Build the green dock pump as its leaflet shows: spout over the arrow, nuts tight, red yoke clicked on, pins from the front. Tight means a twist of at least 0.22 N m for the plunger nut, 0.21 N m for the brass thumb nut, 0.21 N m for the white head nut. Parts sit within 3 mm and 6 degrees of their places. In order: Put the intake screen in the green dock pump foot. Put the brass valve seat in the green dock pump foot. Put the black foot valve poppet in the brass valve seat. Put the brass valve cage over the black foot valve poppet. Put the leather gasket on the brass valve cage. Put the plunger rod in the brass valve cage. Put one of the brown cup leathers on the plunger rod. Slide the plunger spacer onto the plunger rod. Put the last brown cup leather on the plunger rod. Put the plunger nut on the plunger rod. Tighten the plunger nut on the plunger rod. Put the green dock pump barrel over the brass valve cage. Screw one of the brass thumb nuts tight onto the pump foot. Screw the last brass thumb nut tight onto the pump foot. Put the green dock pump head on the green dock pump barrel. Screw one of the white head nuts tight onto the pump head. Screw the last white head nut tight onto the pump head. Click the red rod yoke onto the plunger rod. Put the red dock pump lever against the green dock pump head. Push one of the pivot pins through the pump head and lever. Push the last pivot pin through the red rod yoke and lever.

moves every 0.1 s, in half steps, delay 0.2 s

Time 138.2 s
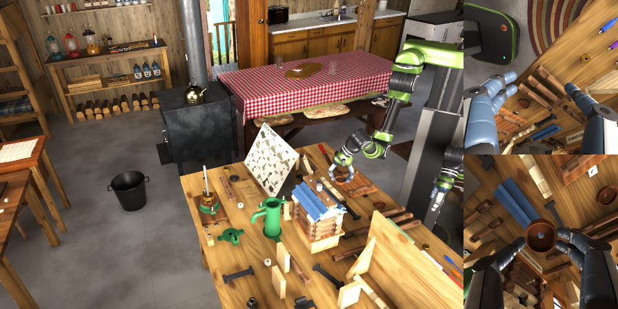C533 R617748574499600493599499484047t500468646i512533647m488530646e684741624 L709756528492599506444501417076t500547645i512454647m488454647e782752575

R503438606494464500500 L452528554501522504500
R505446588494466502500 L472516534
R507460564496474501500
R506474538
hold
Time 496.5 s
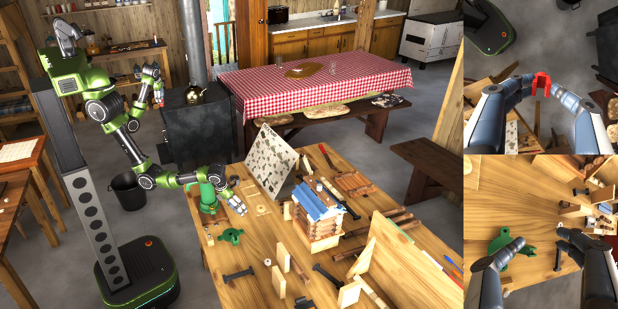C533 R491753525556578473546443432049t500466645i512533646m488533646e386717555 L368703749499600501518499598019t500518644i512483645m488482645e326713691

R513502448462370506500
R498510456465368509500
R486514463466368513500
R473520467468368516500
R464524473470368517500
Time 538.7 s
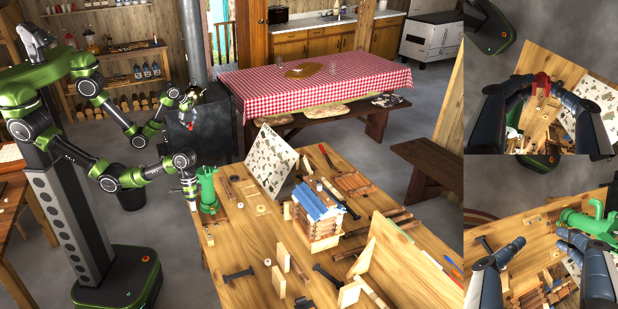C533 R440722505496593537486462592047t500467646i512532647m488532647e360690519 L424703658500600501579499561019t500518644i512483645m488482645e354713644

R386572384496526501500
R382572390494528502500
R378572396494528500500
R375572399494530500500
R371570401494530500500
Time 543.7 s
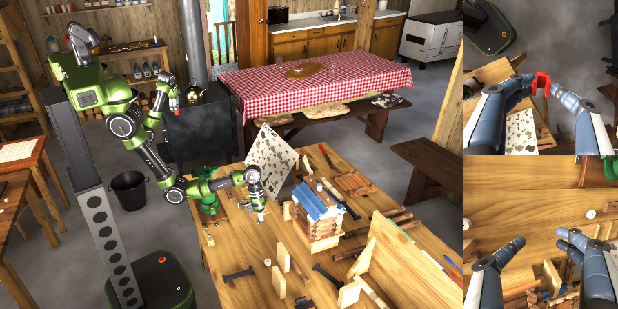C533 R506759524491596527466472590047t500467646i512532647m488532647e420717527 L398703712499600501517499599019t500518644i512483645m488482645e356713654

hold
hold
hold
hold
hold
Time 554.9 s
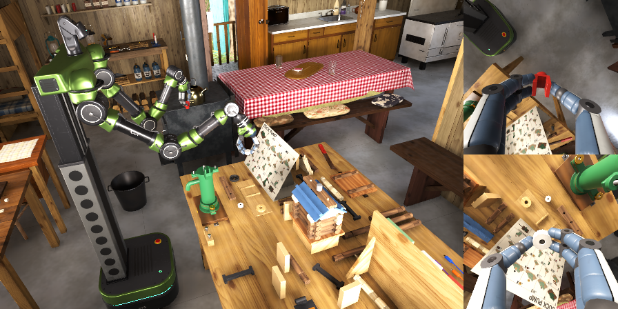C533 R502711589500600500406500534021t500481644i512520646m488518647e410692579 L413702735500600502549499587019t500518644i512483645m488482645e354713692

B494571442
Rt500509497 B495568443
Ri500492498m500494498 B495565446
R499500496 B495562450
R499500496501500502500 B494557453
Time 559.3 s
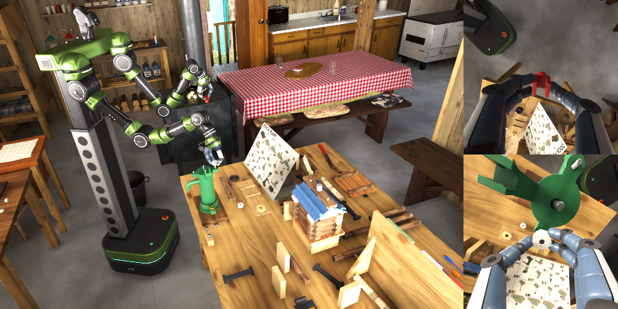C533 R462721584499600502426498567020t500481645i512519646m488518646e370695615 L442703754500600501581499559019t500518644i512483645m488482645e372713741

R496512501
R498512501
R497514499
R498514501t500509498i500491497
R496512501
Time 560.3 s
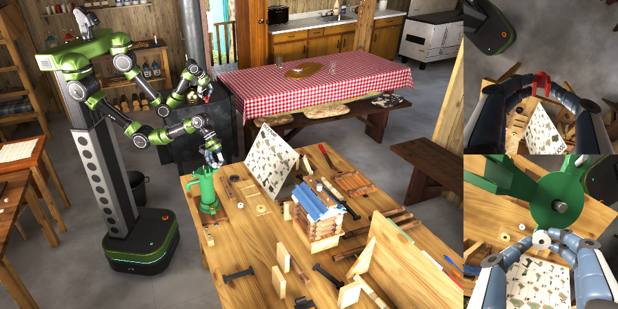C533 R461725584498600502426497567020t500481645i512519646m488517646e369696615 L442703754501600501581499559019t500518644i512483645m488482645e372713741

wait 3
R496500501499500496500i500493498m500495499
R493502505496500495500t500503499i500497499m500498499
R491502522t500499500i500501500m500501500
R487502539t500498500i500502500m500502500
R480502533t500498500i500504500m500504500
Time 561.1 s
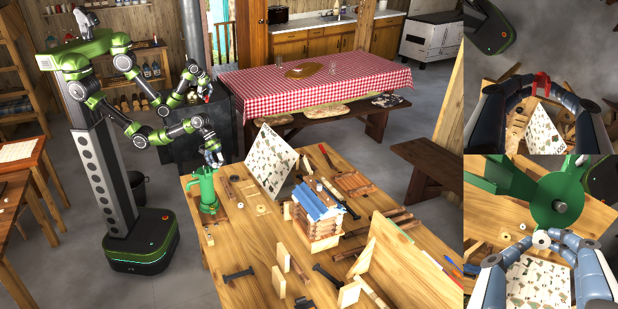C533 R461725584500600501426500567022t500479645i512519646m488517646e368697616 L442703754501600501581499559019t500518644i512483645m488482645e372713741

R472502510i500502500m500503500
R467500485t500506498
R469502469t500510498
R483502461t500513497
R504502460t500515497
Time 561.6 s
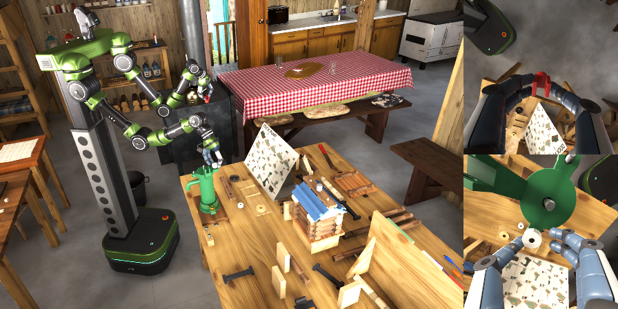C533 R459725587501600500426501567037t500467647i512522646m488521646e366700617 L443703754500600501581499559019t500518644i512483645m488482645e372713741

R523498464t500513497
R534498470t500509498
R534498489t500499500m500501500
R534498506t500495501
R532500524t500494502m500490498
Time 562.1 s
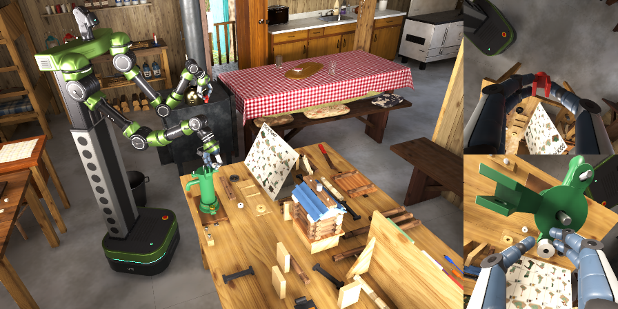C533 R460725580500600501426499567025t500483643i512522646m488529647e368697614 L442702754501600501581499559019t500518644i512483645m488482645e372713741

R528500534m500486497
R511500541m500484497
R492500541t500499500i500491499m500486497
R473500538i500488498
R464498530i500489498m500502501
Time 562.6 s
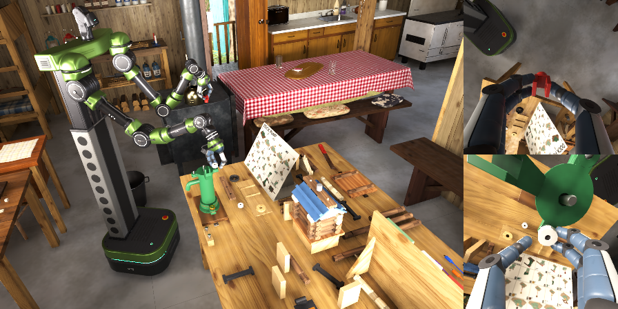C533 R465725585500600501426499567030t500477645i512530647m488520646e371694615 L442703754501600501581499559019t500518644i512483645m488482645e372713741

R460496513i500495499m500505502
R461496493i500501500m500506501
R462498473i500504501m500504501
R465500458
R481500454t500511498
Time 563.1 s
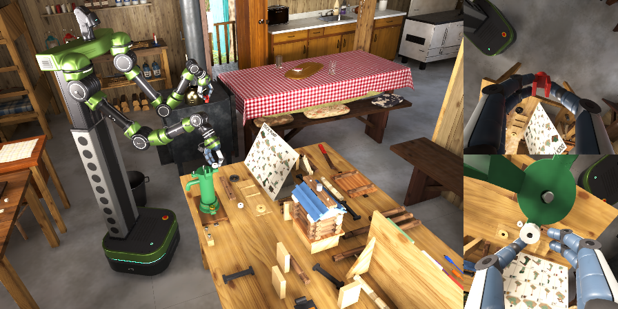C533 R460725589501600500425501567034t500469646i512519645m488521646e367699618 L443703754500600501581499559019t500518644i512483645m488482645e372713741

R504500458t500513498
R523498464t500511498
R534500470
R536500489t500499500
R535500508t500496501m500496499
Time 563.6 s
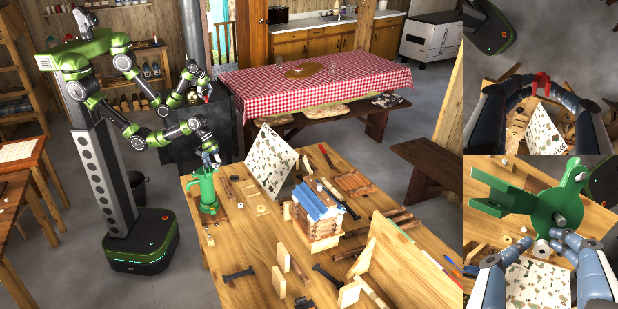C533 R459725580500600501426500567026t500480645i512522646m488524647e367699614 L442702754501600501581499559019t500518644i512483645m488482645e372713741

R533500526m500489498
R526500535m500485497
R511500541m500484497
R492500541i500491499m500487497
R474500540i500489498m500494499
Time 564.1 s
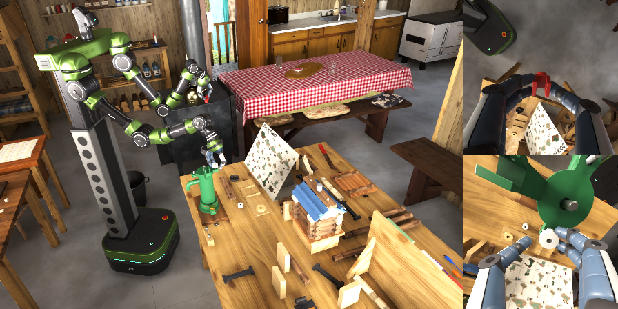C533 R464725584500600501426499567033t500477645i512531648m488523646e371694615 L442702754501600501581499559019t500518644i512483645m488482645e372713741

R462498531i500490498m500502501
R459498511i500496499m500505501
R460498491i500501500m500505501 Li500519492m500523489
R462500473i500503501
R466500459
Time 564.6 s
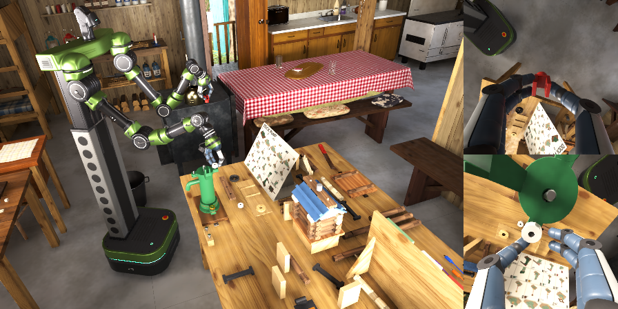C533 R461725589501600500426500567031t500472646i512520646m488520646e368699618 L443703754500600501581499559019t500518644i512483645m488482645e372713741

R481500456t500510498
R504500458t500513497
R523498464t500511497
R534500470t500506499
R536500489t500499501
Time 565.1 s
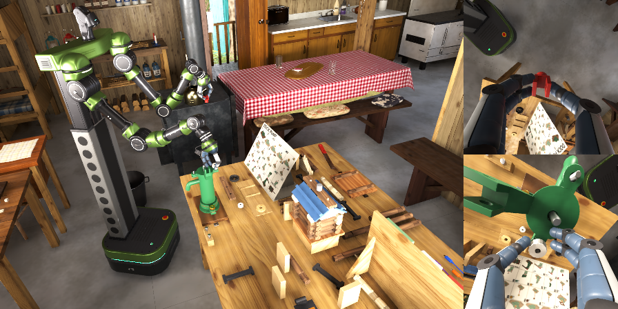C533 R458725582500600501426500567028t500477645i512522647m488522646e365700615 L442702754501600501581499559019t500518644i512483645m488483645e372713741

R535500508t500496501
R533500526t500496501m500490499
R528500536m500486498
R511500541m500484498
R489500540i500491498m500487497
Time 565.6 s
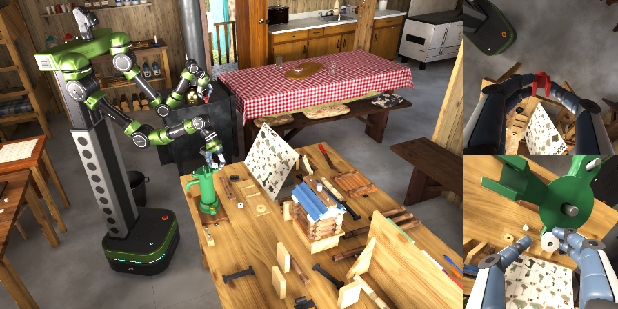C533 R463725581499600501426499567036t500477645i512529648m488531648e370695614 L442702754501600501581499559019t500518644i512483645m488483645e372713741

R473500538i500489498m500495499
R462498531i500490498m500502501
R460498513i500496499m500505501
R461498493i500501500
R462500473
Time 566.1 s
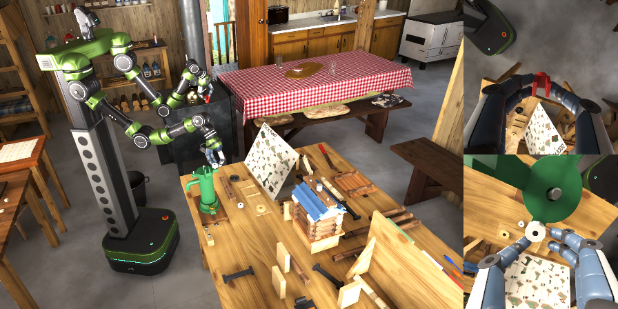C533 R462725589500600500426500567027t500476646i512521646m488519646e369698617 L443703754500600501581499559019t500518644i512483645m488483645e372713741

R466500459t500507499
R481502456t500511498m500501500
R504500458t500513497
R523498464t500511497
R534498470
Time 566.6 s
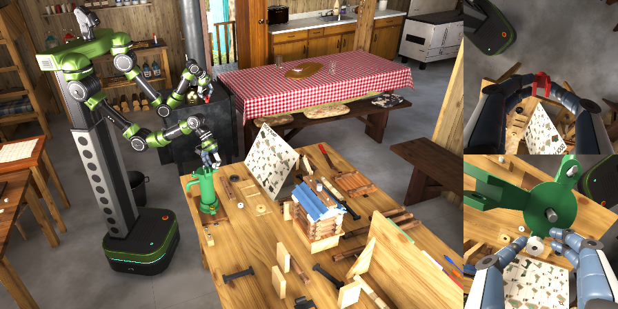C533 R457725583500600500426500567033t500473646i512522646m488523646e365701616 L443703754500600501581499559019t500518644i512483645m488483645e372713741

R536500489t500499500
R535500508t500496501
R533500526m500490499
R527500537t500497501m500485498
R511500541i500497500m500484498
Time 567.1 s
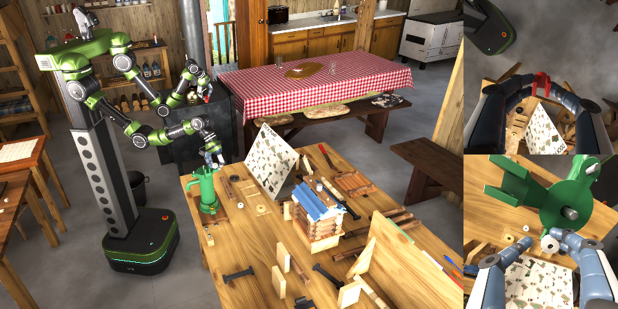C533 R463725580499600501426499567034t500478645i512524646m488534648e370695613 L442703754501600501581499559019t500518644i512483645m488483645e372713741

R492500541i500492499m500487497
R473500538i500489499m500494499
R462498531i500490498m500502500
R460498513i500496499m500505501
R461498493i500501500m500505501
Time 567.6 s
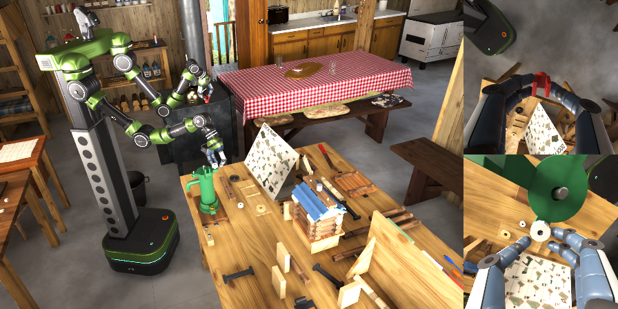C533 R463725588500600500426500567027t500476645i512523647m488517645e370696617 L443703754500600501581499559019t500518644i512483645m488483645e372713741

R464500473
R466500459t500507499
R481500456t500511498
R504500458t500513498i500501500
R523498464t500511498
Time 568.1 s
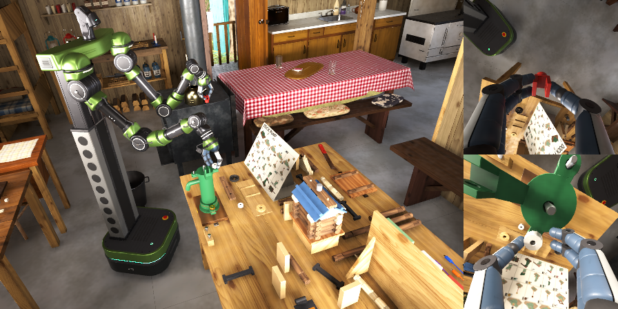C533 R458725585501600500426500567036t500469647i512522646m488522646e366700617 L443703754500600501581499559019t500518644i512483645m488483645e372713741

R534498470
R534500489t500499500
R535500508t500496500
R533500526t500496501m500490498
R530500534m500486498
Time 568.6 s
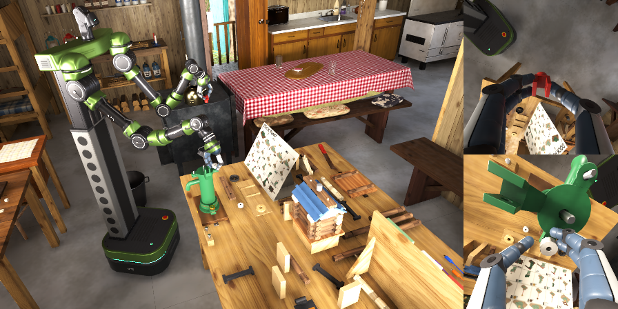C533 R461725580500600501426499567031t500480645i512523646m488533648e369696613 L442703754501600501581499559019t500518644i512483645m488483645e372713741

R524500530m500485498
Rt500499500i500491499m500487497
Ri500488498m500494498
R503500503i500485498m500502500
Ri500484497m500505501
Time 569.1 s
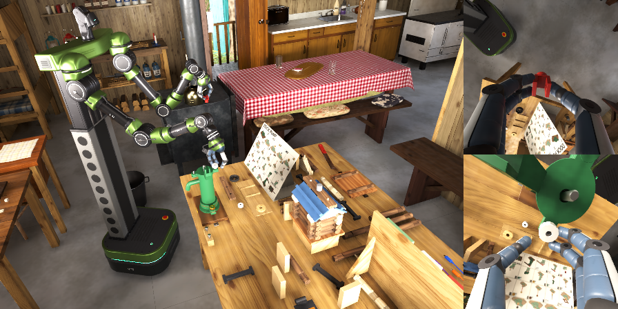C533 R466725585500600501426499567032t500476646i512532648m488518645e372694615 L442703754501600501581499559019t500518644i512483645m488483645e372713741

Ri500483497
Ri500482496m500503501
R493500503i500481496
R480500510i500480495
R470500517497498499500i500480495
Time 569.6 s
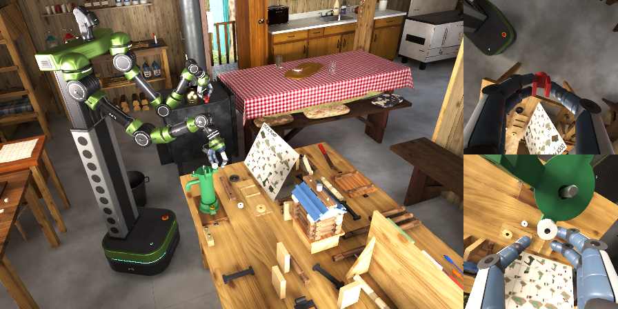C533 R466725585500600501426499567033t500476645i512530648m488522646e372694616 L442703754501600501581499559019t500518644i512483645m488483645e372713741

R463500520i500482495
R461498510
R462496495i500493497
R464498477500500500500i500498499
R464498462t500505499i500502500
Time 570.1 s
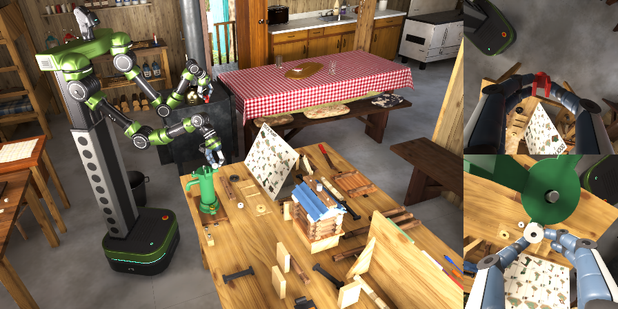C533 R461725588501600500426501567027t500473646i512511644m488523647e368698617 L443703754500600501581499559019t500518644i512483645m488483645e372713741

R477500455t500508499i500508503
R499500458t500510498i500511503
R518500463t500509498i500510503
R533498468t500503499
R535498485t500499500
